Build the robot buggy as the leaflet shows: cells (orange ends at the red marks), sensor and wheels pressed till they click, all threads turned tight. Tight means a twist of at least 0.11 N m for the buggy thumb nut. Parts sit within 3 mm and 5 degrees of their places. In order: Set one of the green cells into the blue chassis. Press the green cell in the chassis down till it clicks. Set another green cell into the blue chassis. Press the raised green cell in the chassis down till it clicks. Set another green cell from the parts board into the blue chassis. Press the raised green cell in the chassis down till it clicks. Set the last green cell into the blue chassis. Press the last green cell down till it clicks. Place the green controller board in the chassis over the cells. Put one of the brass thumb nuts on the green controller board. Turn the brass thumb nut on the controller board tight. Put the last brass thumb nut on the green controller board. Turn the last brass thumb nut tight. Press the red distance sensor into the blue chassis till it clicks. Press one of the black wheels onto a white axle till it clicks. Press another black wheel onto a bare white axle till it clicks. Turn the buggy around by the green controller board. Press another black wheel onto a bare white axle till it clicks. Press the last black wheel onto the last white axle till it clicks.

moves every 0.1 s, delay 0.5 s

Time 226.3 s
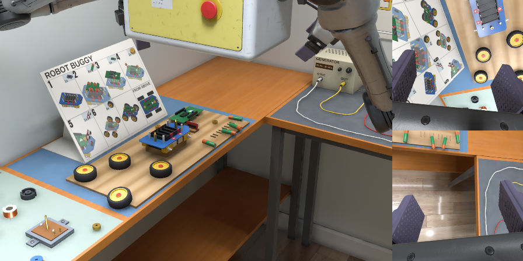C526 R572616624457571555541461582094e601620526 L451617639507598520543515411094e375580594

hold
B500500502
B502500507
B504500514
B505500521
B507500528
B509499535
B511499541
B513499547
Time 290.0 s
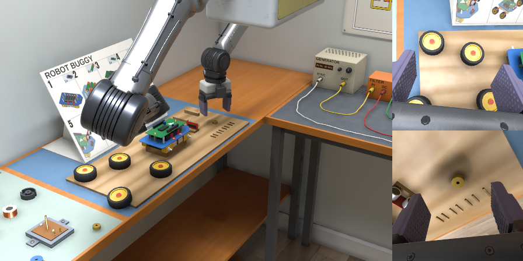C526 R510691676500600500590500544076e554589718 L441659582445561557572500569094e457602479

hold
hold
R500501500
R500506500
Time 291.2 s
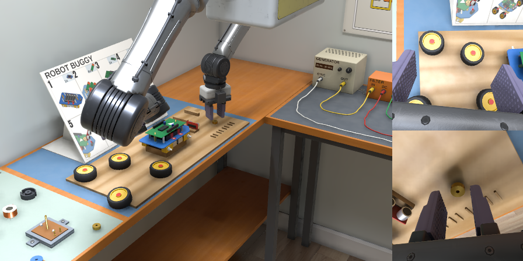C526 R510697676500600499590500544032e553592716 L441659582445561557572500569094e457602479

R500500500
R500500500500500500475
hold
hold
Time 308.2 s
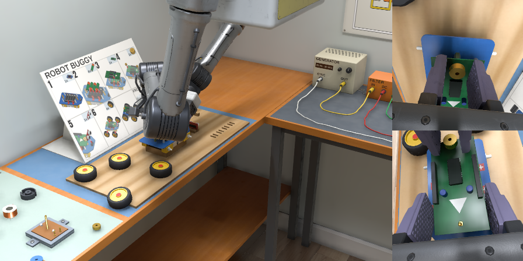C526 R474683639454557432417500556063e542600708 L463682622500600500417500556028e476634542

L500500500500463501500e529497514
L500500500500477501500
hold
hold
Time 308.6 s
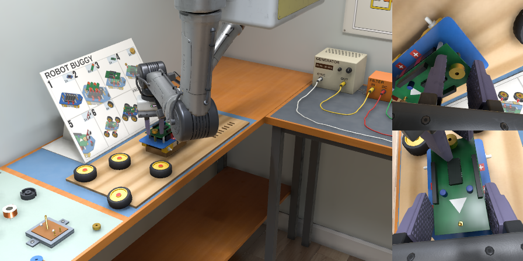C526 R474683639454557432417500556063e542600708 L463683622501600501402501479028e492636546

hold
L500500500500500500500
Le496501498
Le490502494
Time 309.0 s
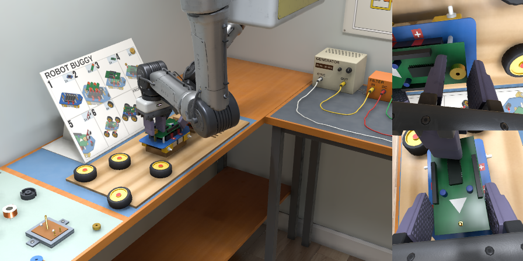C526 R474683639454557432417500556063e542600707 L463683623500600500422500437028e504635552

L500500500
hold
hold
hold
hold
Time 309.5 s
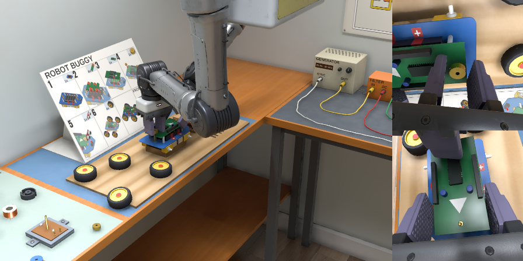C526 R474683640454557432417500556063e542600707 L463683623500600500423500437028e504635552

hold
hold
hold
hold
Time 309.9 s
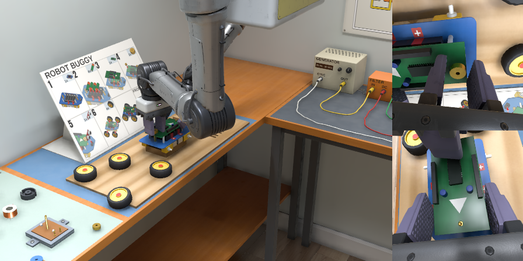C526 R474683640454557432417500556063e542600708 L463683623500600500422500437028e502636551

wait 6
L500500500500500500472
hold
hold
hold
hold
hold
L500500500500506500500
L500501499500517500500
L500501499500531500500
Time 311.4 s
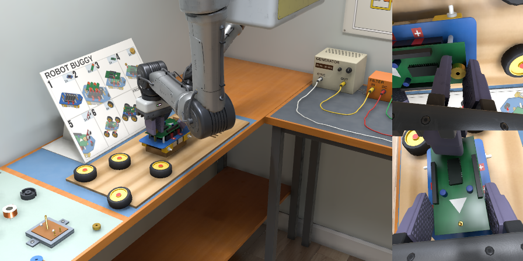C526 R474683639454557432417500556063e542600708 L463683623500600500422500437017e502636551

L499501499500544500500
L499501499500552500500
L499501499500554500500
L500501500500555500500
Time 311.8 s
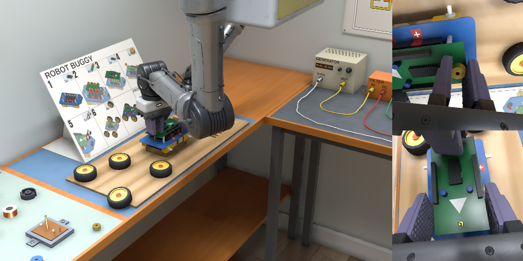C526 R474683640454557432417500556063e542600707 L463683623500600500419500442016e501636550

L500501500500556500500
L500500500500555500500
L499500500500555500500
L499500500500555500500
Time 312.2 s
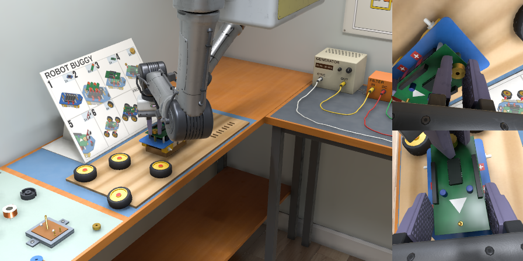C526 R474683640454557432417500556063e542600708 L463683622500600500400500503016e489636545

L499500500500555500500
L500500500500555500500
L500500500500555500500
L500500500500555500500
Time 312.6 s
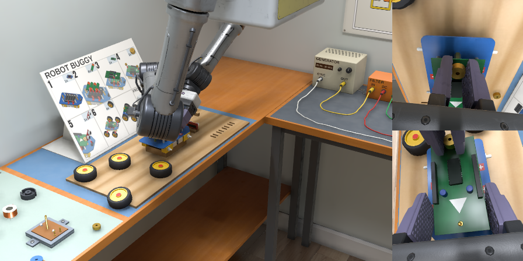C526 R474683639454557432417500556063e542600707 L463683622500600500433500574016e473633541

L500500500500555500500e475485505
L500500500500555500500
L500500500500555500500
L500500500500549500500
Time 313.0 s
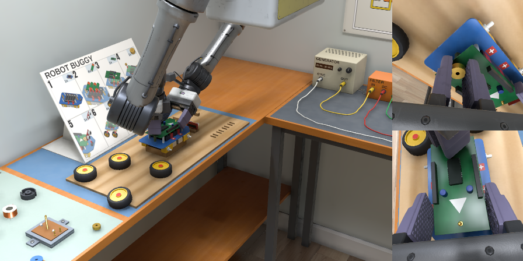C526 R474683639454557432417500556063e542600708 L463683622500600500508500600016e457628541

L500500500500538500500
L500500500500524500500
L500500500500511500500
hold
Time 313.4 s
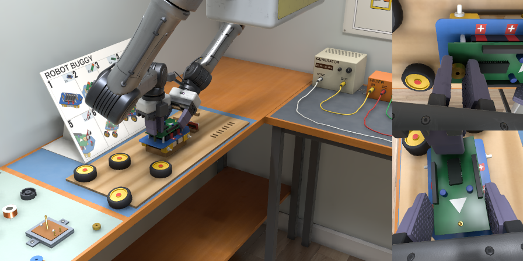C526 R474683639454557432417500556063e542600707 L463683622500600500578500563016e446621544

hold
L500500500500499500512
hold
hold
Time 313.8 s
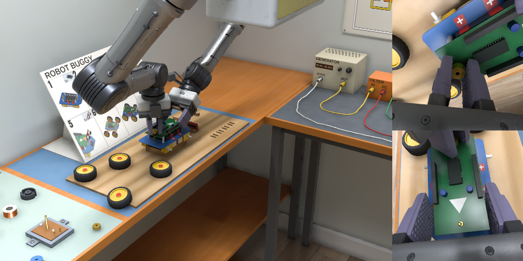C526 R474683639454557432417500556063e542600707 L463683622500600500598500520016e439616547

hold
L500500500500498500500
L500500500500490500500
L500500500500479500500
L501500500500465500500
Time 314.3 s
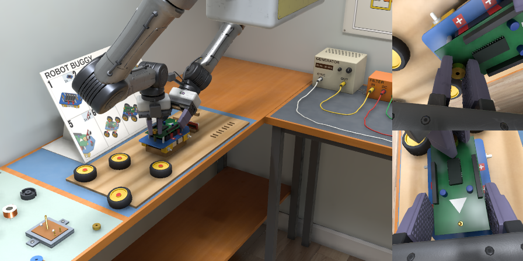C526 R474683640454557432417500556063e542600707 L463683622500600500598500519020e438615547

L501500500500454500500e522516491
L500501500500449500500
L500501500500448500500
L500500500500448500500
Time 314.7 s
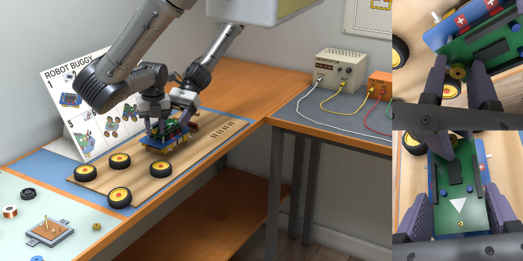C526 R474683639454557432417500556063e542600707 L462683622500600500597500525028e439616547

L500500500500449500500
L500500500500448500500
L500500500500448501500e532515498
L501500500500449501500
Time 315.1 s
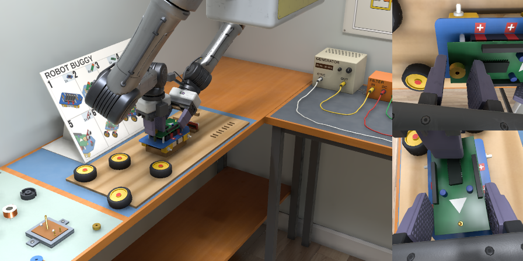C526 R474683639454557432417500556063e542600707 L463683622501600500565500576028e447622543

L501500500500449500500
L499500500500448500500
L500500500500448500500
L501500500500448500500
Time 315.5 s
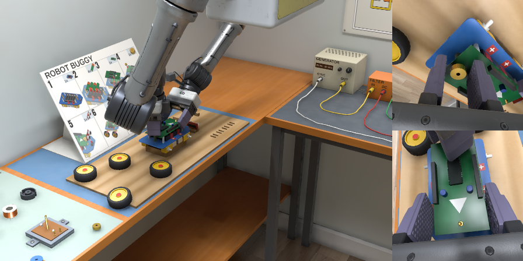C526 R474683639454557432417500556063e542600707 L463683622501600500494500600028e458628541

L500500501500448500500
L500500501500449500500
L500500500499449500500
L500500500499448500500e540501516
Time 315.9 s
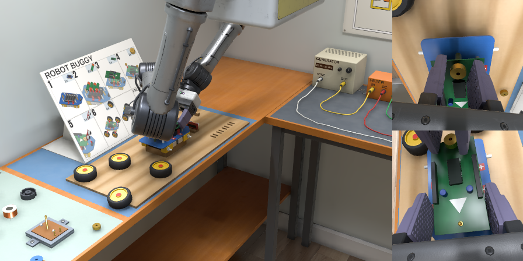C526 R474683640454557432417500556063e542600707 L462683622500600500427500568028e472633541

L500500500500450500500
L501501500500459500500
L500500500500471501500
L499500500500484501500
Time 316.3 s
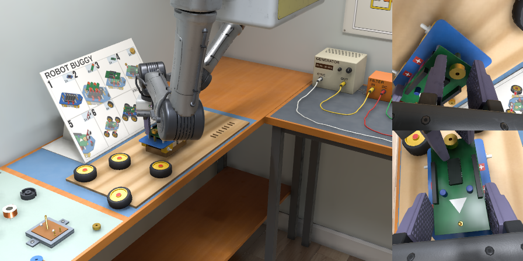C526 R474683640454557432417500556063e542600707 L463683622500600501400500499028e486636544

L500500500
hold
hold
Le495501498
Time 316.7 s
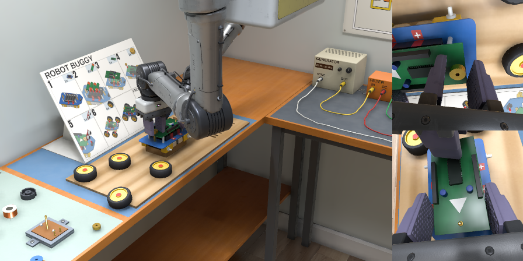C526 R474683640454557432417500556063e542600707 L463683622501600500425501434028e501636550

Le489502494
hold
hold
hold
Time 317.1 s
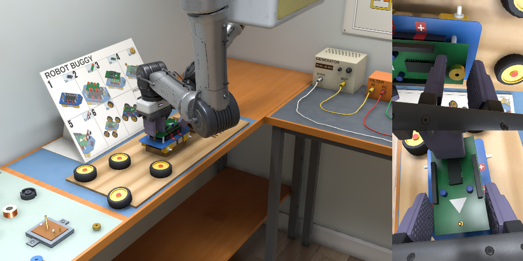C526 R474683639454557432417500556063e542600707 L463683622500600500435500424028e504635552

hold
hold
hold
hold
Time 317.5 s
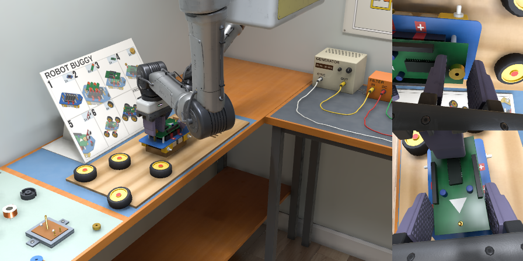C526 R474683639454557432417500556063e542600708 L462683622500600500435500424028e502636550

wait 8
L500500500500500500472
hold
hold
hold
hold
hold
L500500500500505500500
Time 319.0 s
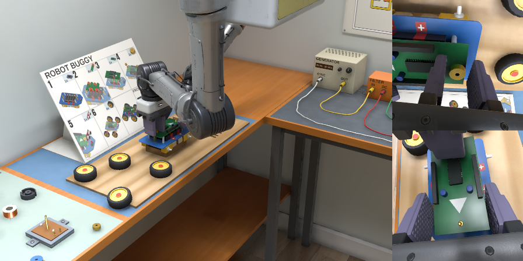C526 R474683639454557432417500556063e542600707 L463683622500600500435500424028e502636550

L500500500499515500500
L500500500499527500500
L499500500500540500500
L499500500500549500500
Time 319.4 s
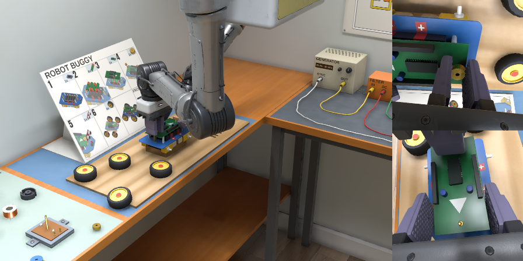C526 R474683639454557432417500556063e542600707 L463683622500600500435500424017e502636550

L499500500500551500500
L500500500500552500500
L500500500500551500500
L500500500500551500500
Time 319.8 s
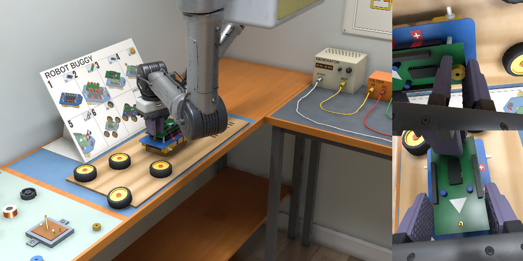C526 R474683640454557432417500556063e542600707 L463683622500600500416500446017e497636548

L500500500500552500500
L500500500500552500500
L500500500500552500500
L500500500500551500500
